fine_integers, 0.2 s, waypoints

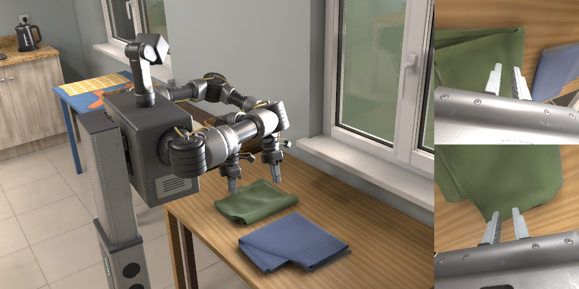R 373 66 857, 0 0 -100, -17 -99 0, 22. L 560 24 861, -6 -37 -93, -15 -91 37, 20. Base. Camera -377 -1383 1836, 39 81 -43, 88 -47 -8
37256,6556,85677,-31299,2663,69,2173,55969,2450,86067,27501,-2273,-478,1960,0,0,0

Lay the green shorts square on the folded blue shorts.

37133,6706,85704,-31309,2659,61,2173,55970,2598,86094,27484,-2342,-461,1959,-4,0,-686
